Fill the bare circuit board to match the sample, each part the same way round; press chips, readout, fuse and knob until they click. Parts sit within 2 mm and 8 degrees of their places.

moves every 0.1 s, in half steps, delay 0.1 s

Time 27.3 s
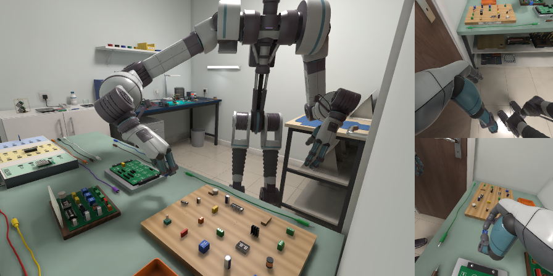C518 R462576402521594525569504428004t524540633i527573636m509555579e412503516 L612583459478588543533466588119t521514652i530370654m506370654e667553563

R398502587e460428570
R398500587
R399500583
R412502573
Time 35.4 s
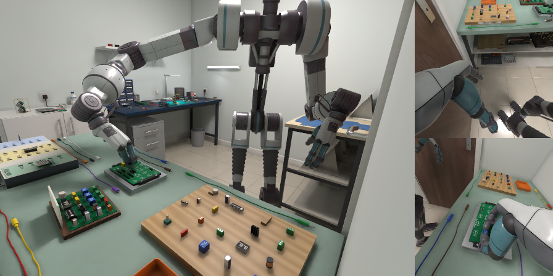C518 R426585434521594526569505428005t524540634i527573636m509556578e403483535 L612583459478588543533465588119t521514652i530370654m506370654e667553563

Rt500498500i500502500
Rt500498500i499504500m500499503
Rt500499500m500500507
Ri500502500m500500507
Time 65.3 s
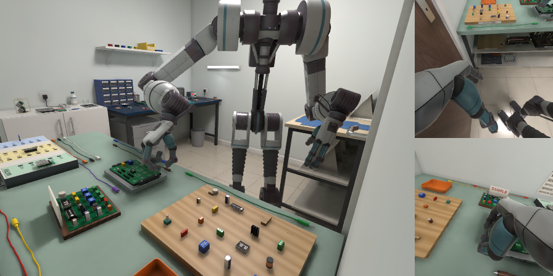C518 R468579405522594474425499434007t524539633i526578636m509554592e427526543 L612583459478588543533465588119t521514652i530370654m506370654e667553563

R603498405497500501500e575586394
R602498404
R603502407
R601498406
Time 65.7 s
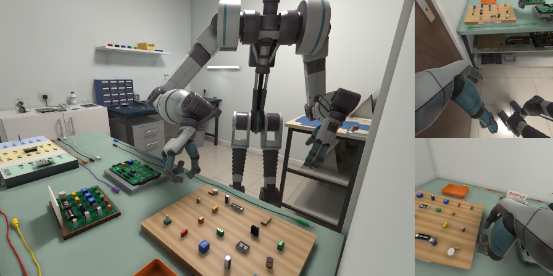C518 R488579386522594473425498434007t524539633i526578636m509554592e443542521 L612583459478588543533465588119t521514652i530370654m506370654e667553563

R603498407e587542392
R603500407e586532394
R601498406499500502500e590524395
R601500406e592518401
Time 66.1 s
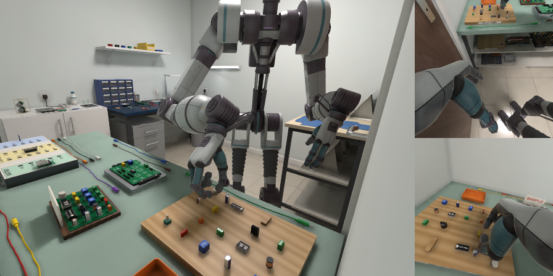C518 R509579366521594473425498434007t524539633i526578636m509554592e462550498 L612583459478588543533465588119t521514652i530370654m506370654e667553563

R601498406497500501500e592508403
R596500413e588502412
R582502427e576498426
R564502441
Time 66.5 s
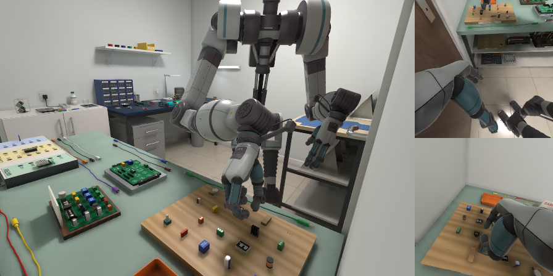C518 R529579348521594473425498434007t524539633i526578636m509554592e480550480 L612583459478588543533465588119t521514652i530370654m506370654e667553563

R545508457
R530512473
R517514485
R507512494
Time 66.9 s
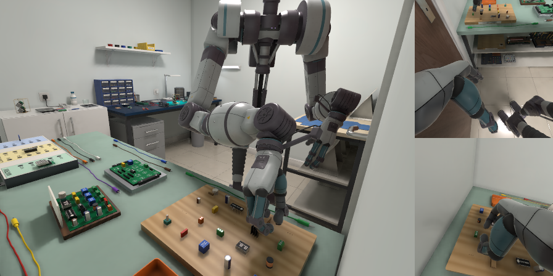C518 R536581342521594473425498434007t524539633i526578636m509554592e487550474 L612583459478588543533465588119t521514652i530370654m506370654e667553563

R501508498
hold
hold
hold
R500500500
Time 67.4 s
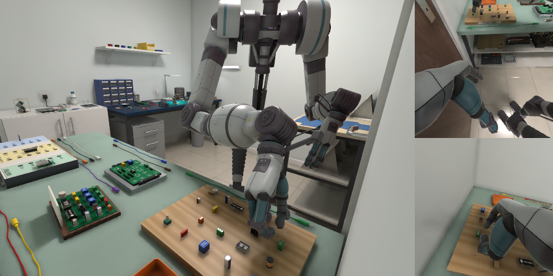C518 R536582341521594472425497434007t524539633i526578636m509554592e488550474 L612583459478588543533465588119t521514652i530370654m506370654e667553563

hold
R500502500
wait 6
R507506488
R513512477499498502500
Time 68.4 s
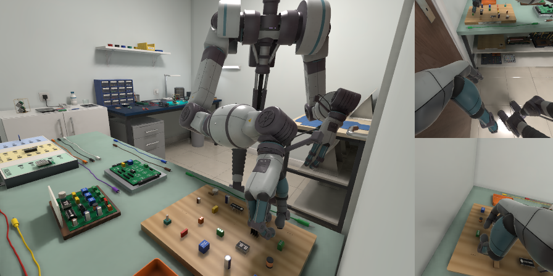C518 R536582341521594472425497434007t524539633i526578636m509554592e488550473 L612583459478588543533465588119t521514652i530370654m506370654e667553563

R516516476
R510516485
R505516493
R501514498
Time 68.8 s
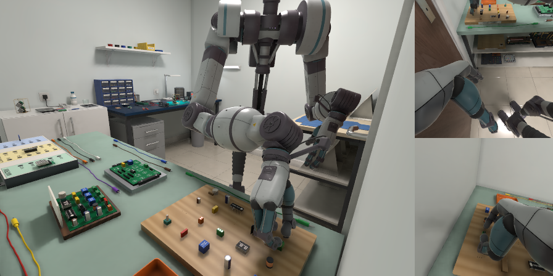C518 R539586337520594473426497433007t524539633i526578636m509554592e491549471 L612583459478588543533465588119t521514652i530370654m506370654e667553563

R500514500
R500510500t500502500i501498500
R500508500t500505500i501495500
R500506500i501495500
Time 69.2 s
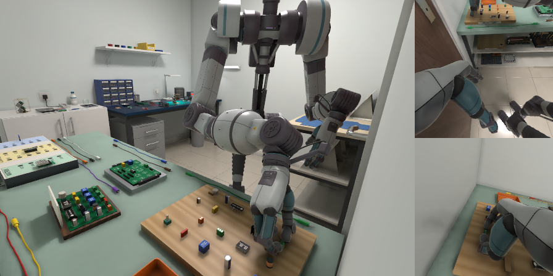C518 R539588337520594472426497433005t524540633i527576636m509554592e492550471 L612583459478588543533465588119t521514652i530370654m506370654e667553563

Rt500504500i500495500
Rt500501499i500498499
Rt501505497i501494496m500500497
Rt501509495i502491494m500499496
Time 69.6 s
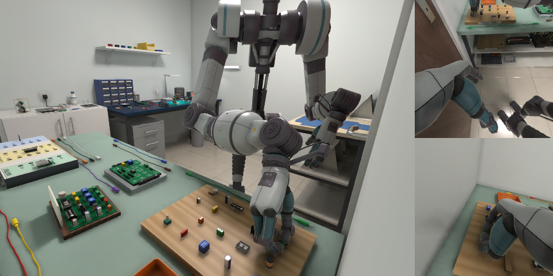C518 R539589337520594472426497433001t524542633i527573635m509555592e492550472 L612583459478588543533465588119t521514652i530370654m506370654e667553563

Ri502491495m500500496
Rt501510496i502490495m500500496
Rm500500496
Rm500500496
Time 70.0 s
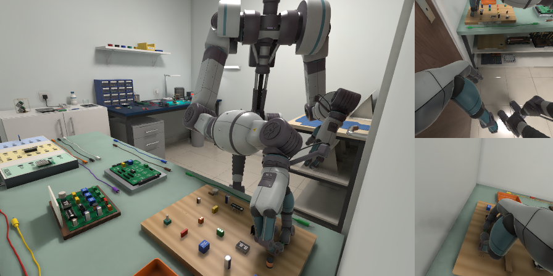C518 R539589337520594472426497433001t525543633i528573635m509554586e492550472 L612583459478588543533465588119t521514652i530370654m506370654e667553563

Rm500500496
hold
Rm500500496
R500498500
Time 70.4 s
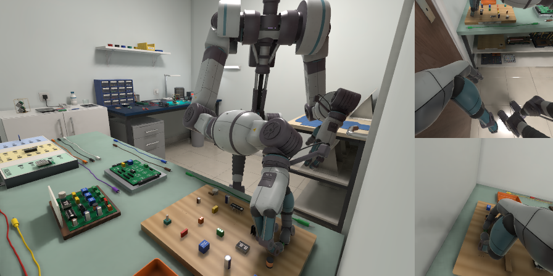C518 R539589337520594472426497433001t525543633i528573635m509554582e492550472 L612583459478588543533465588119t521514652i530370654m506370654e667553563

R500494500
R500490500m500501498e493494495
R500484500
R497470503500498500500
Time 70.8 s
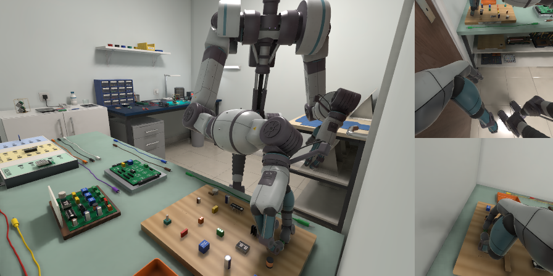C518 R539587337520594472426496433001t525543633i528573635m509555578e491549471 L612583459478588543533466588119t521514652i530370654m506370654e667553563

R490462509500492500500
R466462526500484500500
R441472548501476498500
R415486570501468498500e376488572
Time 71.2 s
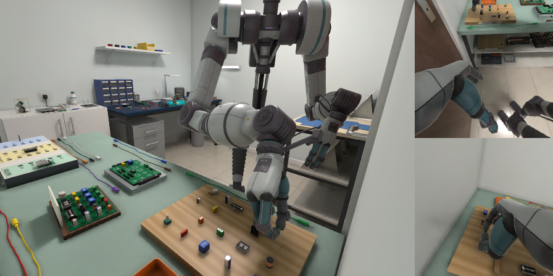C518 R533580342523594474433496426001t525543633i528573635m509555578e481548476 L613583459478588543533465588119t521514652i530370654m506370654e667553563

R401496584501462498500e355476587
R394502590503460499500e348462593
R394504590503458499500e353448595
R395500588501458498500e356430594
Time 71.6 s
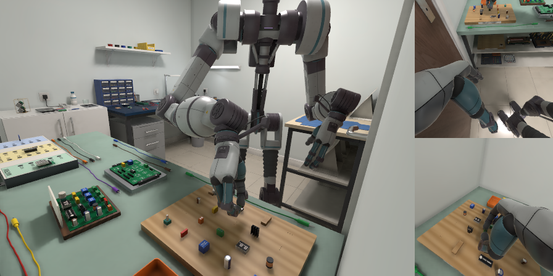C518 R513580360528594482455496411001t525543633i528573635m509555578e452542494 L612583459478588543533465588119t521514652i530370654m506370654e667553563

R395498588501458498500e361414592
R394504590501458498500e367400588
R395502588501460496500e376384581
R395500588501460496500
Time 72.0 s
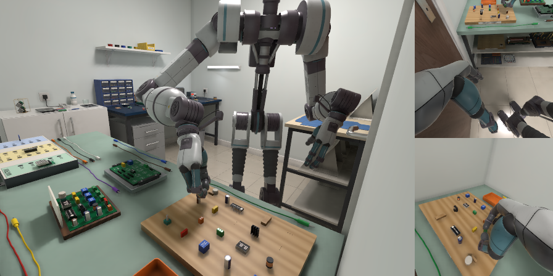C518 R492579378532594490482496402001t525543633i528573635m509555578e426523511 L612583459478588543533465588119t521514652i530370654m506370654e667553563

R395500588501460496500
R400504586503460499500
R404502581503462499500
R409500574501466496500
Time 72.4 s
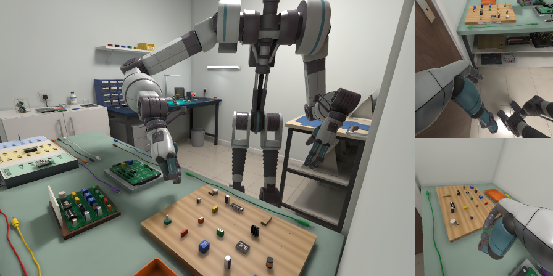C518 R473579396532595499509496401001t524543633i528573635m509555578e409497522 L612583459478588543533466588119t521514652i530370654m506370654e667553563

R412500571501468496500
R414500572501468498500
R413502574503466499500
R410500577501464498500
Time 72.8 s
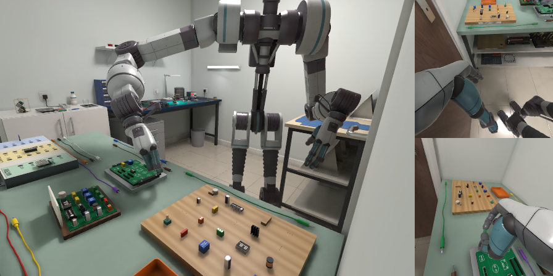C518 R455579411532595507531496405001t524543633i528573635m509555578e403481530 L612583459478588543533466588119t521514652i530370654m506370654e667553563

R407500580501462498500
R402500582501462498500
R411502575503466499500
R423502565503470499500
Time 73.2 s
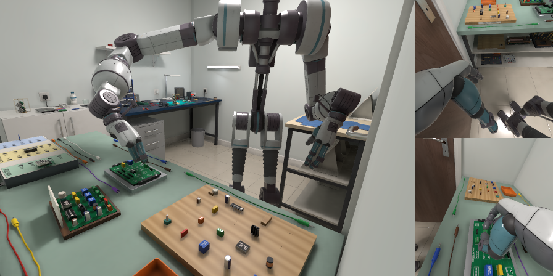C518 R437579427529595514554496416001t524543633i528573635m509555578e401473535 L612583459478588543533466588119t521514652i530370654m506370654e667553563

R443504548503476499500
R458508537503482499500
R473512524503488499500
R484512513502492501500
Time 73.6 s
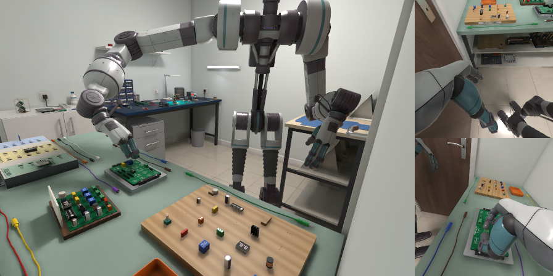C518 R428581435528594519565496424001t524543633i528573635m509555578e401472536 L612583459478588543533465588119t521514652i530370654m506370654e667553563

R492508505
hold
hold
hold
hold
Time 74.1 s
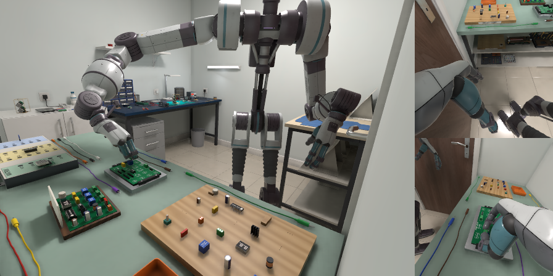C518 R426582436527594520566497425001t524543633i528573635m509555578e401473536 L612583459478588543533465588119t521514652i530370654m506370654e667553563

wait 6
R509500510
R517500517
R517506517
R509510510
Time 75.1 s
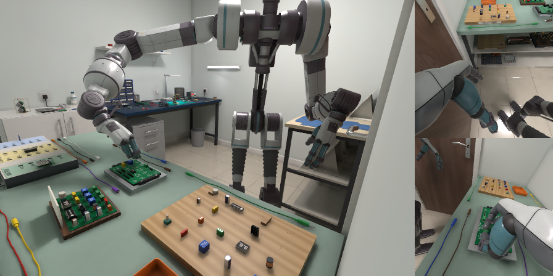C518 R429582438527594520566497425001t524543633i528573635m509555578e400470537 L612583459478588543533465588119t521514652i530370654m506370654e667553563

R506516507501500498500
R503516503
R501512503
R500508500
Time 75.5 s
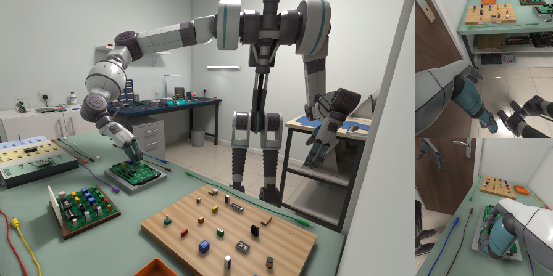C518 R430585439527594520566496425001t524543633i528573635m509555578e401473537 L612583459478588543533465588119t521514652i530370654m506370654e667553563

R500506500
R502506501
R500504500
R500506500
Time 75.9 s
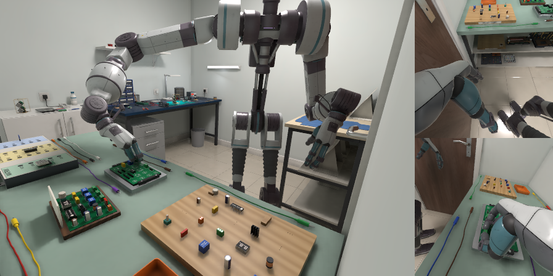C518 R430586439527594520566496425001t524543633i528573635m509555578e401474537 L612583459478588543533465588119t521514652i530370654m506370654e667553563

hold
hold
hold
R500502500t501505498i500495498
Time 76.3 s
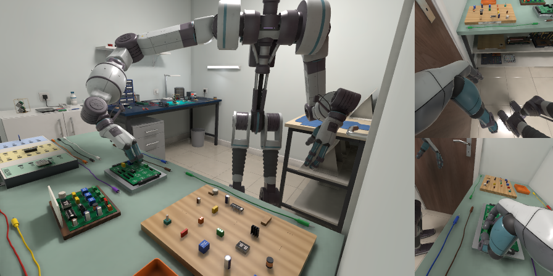C518 R430587439527594520566496425001t524543633i528573635m509555578e401474537 L612583459478588543533465588119t521514652i530370654m506370654e667553563

Rt500500499i500499500
R500502500t500499500i500501500
Rt500499500
Rt500499500i500501500
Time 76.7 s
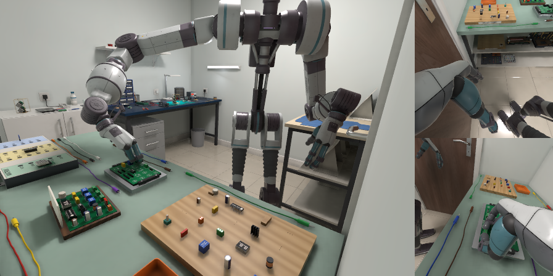C518 R430587439527594520566497425004t524541633i527575635m509555578e401475537 L612583459478588543533465588119t521514652i530370654m506370654e667553563

Rt500499500i500501500
Rt500498500i500502500
Rt500498500
R500498500t500499500m500500501
R500494500i500501500m500499507
R500482500i499501500m500498509
R501474498t500502501i499499500m500500512
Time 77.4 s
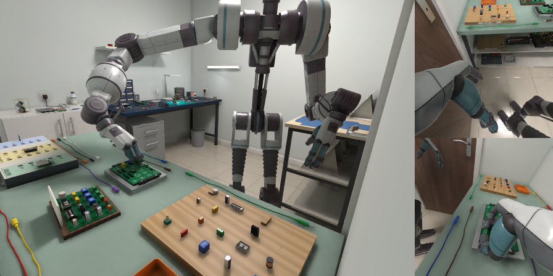C518 R430586439527594520566497425006t524539633i527577635m509554583e401473537 L612583459478588543533465588119t521514652i530370654m506370654e667553563

R506468490t500503500i500497499
R517472479t500501500i500499500
R530478456t500502499i500498499m500500501
R547490435t500500501i500500501m500500501
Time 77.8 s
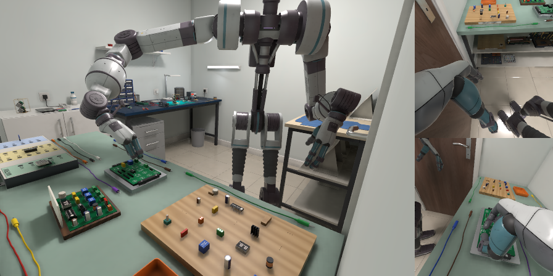C518 R432580436527594520566497425004t524541633i527575635m509555592e401472536 L612583459478588543533465588119t521514652i530370654m506370654e667553563

R562496412
R571498399501500503500i500501500
R576498392e529582432
R578500393
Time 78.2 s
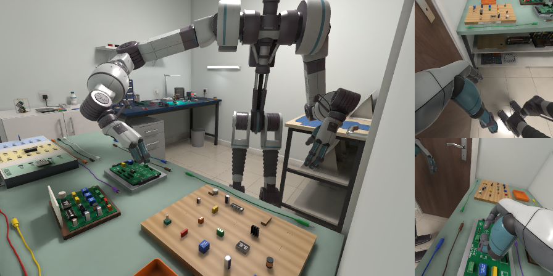C518 R445579418527594521566498425004t524541634i527575635m509555593e406490526 L612583459478588543533465588119t521514652i530370654m506370654e667553563

R575500394t500500499
R577500395
R575498394499500502500
R577498395
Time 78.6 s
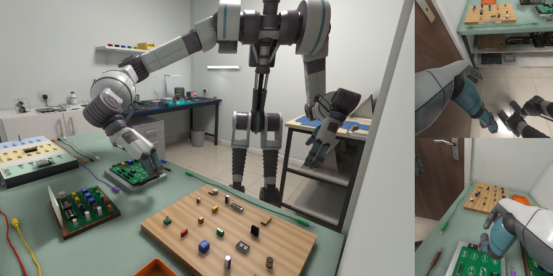C518 R460579397527594521566498425004t524541633i527576635m509555593e415505508 L612583459478588543533465588119t521514652i530370654m506370654e667553563

R577498395499500502500e551538402
R577500395
R575500394499500502500
R574500398
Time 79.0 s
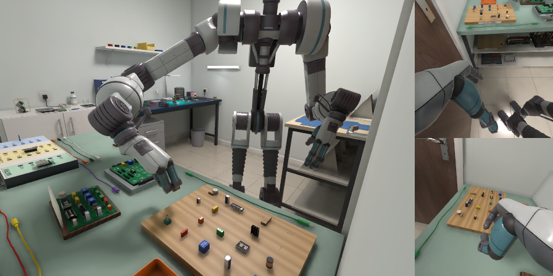C518 R476579375527594522566499425004t524541633i527576635m509555593e427512487 L612583459478588543533465588119t521514652i530370654m506370654e667553563

R565500411499500502500
R554502427
R540508447
R528510461
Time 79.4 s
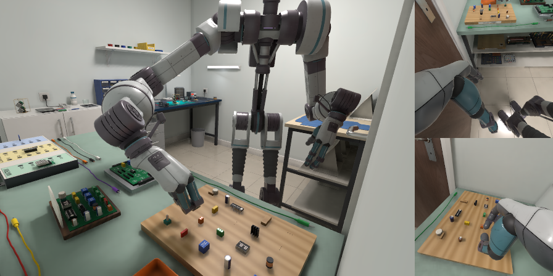C518 R489579357526594523567499426004t524541633i527576635m509555593e439515471 L612583459478588543533465588119t521514652i530370654m506370654e667553563

R515512478
R507512488499500502500
R502510494
R501504498
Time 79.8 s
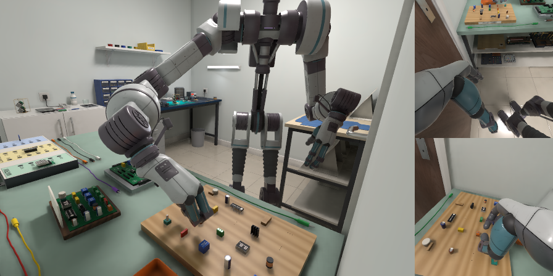C518 R492582353526594523567500425004t524541633i527576635m509555593e442516467 L612583459478588543533465588119t521514652i530370654m506370654e667553563

hold
hold
hold
hold
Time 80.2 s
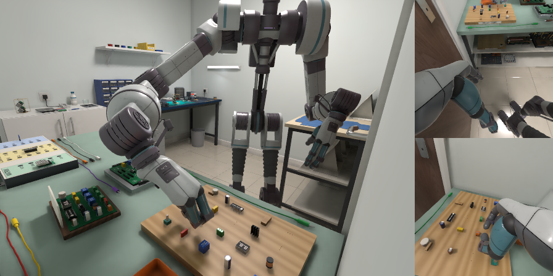C518 R492582353525594522567500425004t524541633i527576635m509555593e442516468 L612583459478588543533465588119t521514652i530370654m506370654e667553563

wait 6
R512508509
R523514518500502500500
R523518518
R515514510
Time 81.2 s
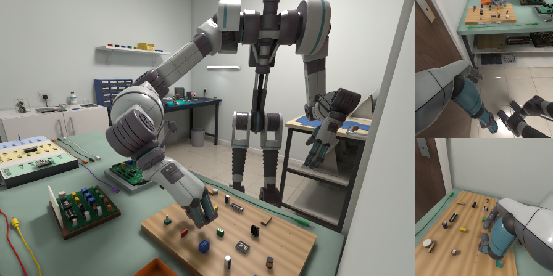C518 R495584355525594522566500425004t524541633i527576635m509555593e442518470 L612583459478588543533465588119t521514652i530370654m506370654e667553563

R507516503
R502518501e503502499
R498516499e501500498
R498512499t500501500i500499500
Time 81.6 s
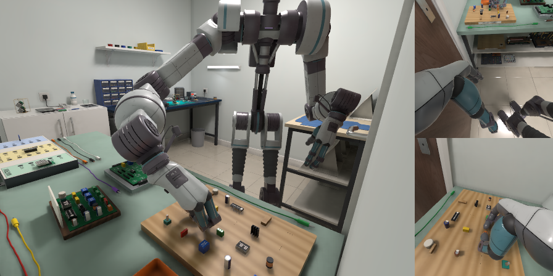C518 R496588356525594522566500425004t524541633i527576635m509555593e442518470 L612583459478588543533465588119t521514652i530370654m506370654e667553563

R502508501t500505500i501495500
R502506501
Ri500495500
Rt500498500i500495500
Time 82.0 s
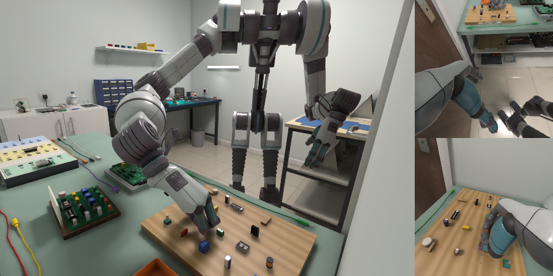C518 R496589356526594522566500425000t524545633i527571635m509555593e443519470 L612583459478588543533465588119t521514652i530370654m506370654e667553563

Rt500502499i500497499m500500499
Rt501507496i501495496m500499496
Rt501511495i501492495
Ri502492495m500500496
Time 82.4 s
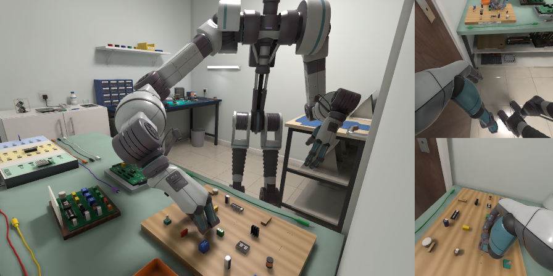C518 R496589356526594522566500425000t524545633i527570635m509554590e443519470 L612583459478588543533465588119t521514652i530370654m506370654e667553563

Rt501511495i502491495m500500496
Ri502490495m500500496
Rm500500496
Rm500500496
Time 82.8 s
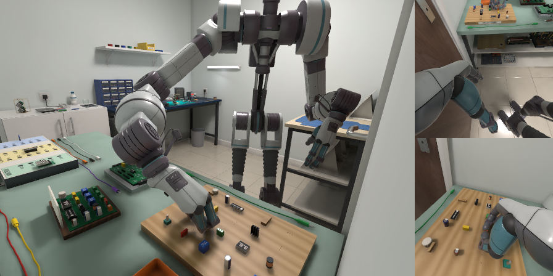C518 R496589356526594522566500425000t524545633i527570635m509554585e443519470 L612583459478588543533465588119t521514652i530370654m506370654e667553563

hold
R500498500m500500496
R500494500
R500490500
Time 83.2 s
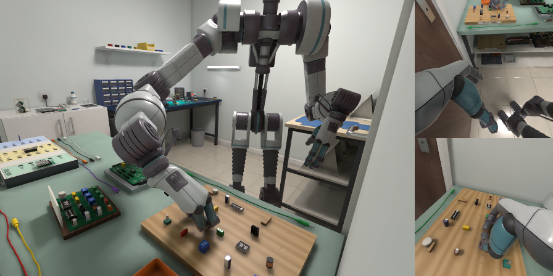C518 R496588356526594522566500425000t524545633i527570635m509554580e443519470 L612583459478588543533465588119t521514652i530370654m506370654e667553563

R500484500m500502498
R499474502500504500500
R493464508500512500500
R478462528500526500500
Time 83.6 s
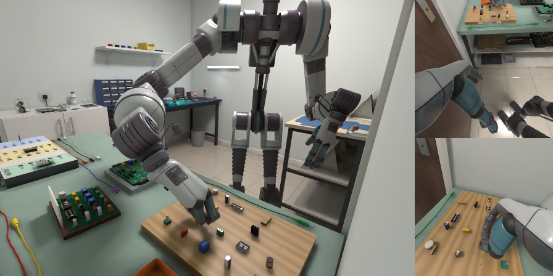C518 R496583356526594521563500423000t524545633i527570635m509556578e440517472 L612583459478588543533465588119t521514652i530370654m506370654e667553563

R463470552500538500500
R446482578499550497500
R436494593499558497500
R434500599501562498500
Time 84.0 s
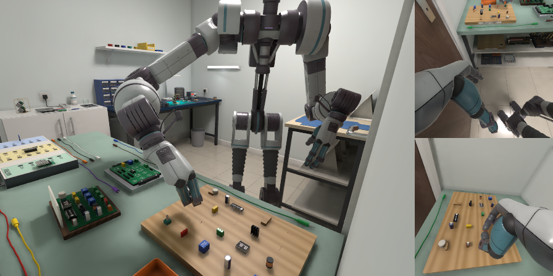C518 R486579370532594511534500406000t524545633i527570635m509556578e424512494 L612583459478588543533465588119t521514652i530370654m506370654e667553563

R436500598501562498500
R443502592500558500500
R445502586500554500500
R447502582500552500500
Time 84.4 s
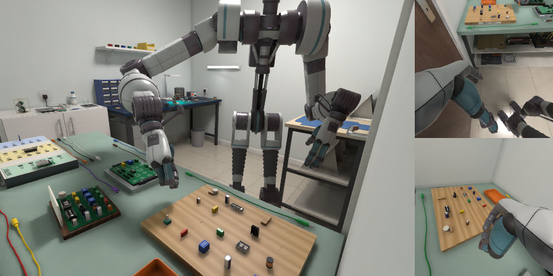C518 R474579388534594497494499400000t524545633i527570635m509556578e412503518 L612583459478588543533466588119t521514652i530370654m506370654e667553563

R445502580500552500500e471450581
R447504580500552500500e469434563
R445502580500552500500e470424550
R444504583500554500500e477432547
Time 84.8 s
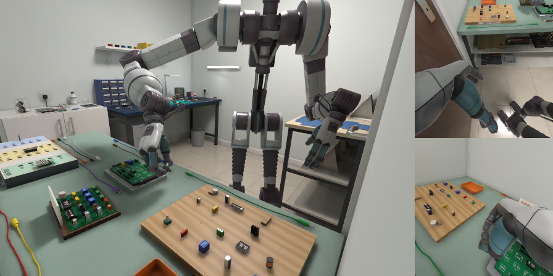C518 R463579404531594485459499409000t524545633i527570635m509556578e406490533 L612583459478588543533466588119t521514652i530370654m506370654e667553563

R446502578500552500500
R453504572502546501500
R461508556502538501500
R470510540502530501500
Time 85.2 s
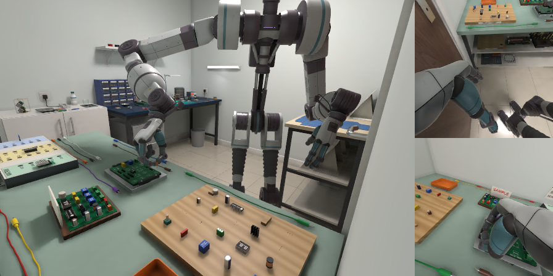C518 R454579418526593475432499426000t524545633i527570635m509556578e403480540 L612583459478588543533465588119t521514652i530370654m506370654e667553563

R479514526502520501500
R488514515503514503500
R493512508
R499506504502504501500
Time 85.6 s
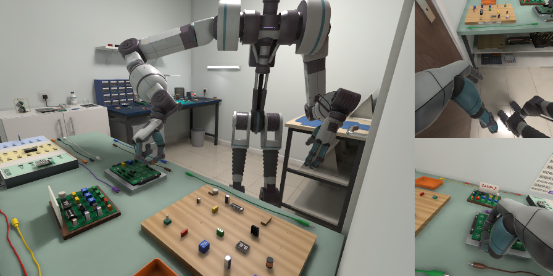C518 R451581422522594473425499434000t524545633i527570635m509556578e403481542 L612583459478588543533465588119t521514652i530370654m506370654e667553563

hold
hold
hold
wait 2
R509500488
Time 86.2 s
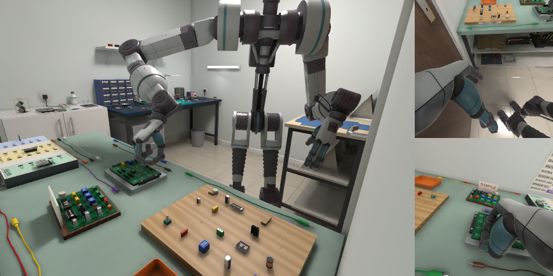C518 R451581422522594473424499435000t524545633i527570635m509556578e403481542 L612583459478588543533465588119t521514652i530370654m506370654e667553563

R519502479500498500500
R519508479
R511512487
R505514493
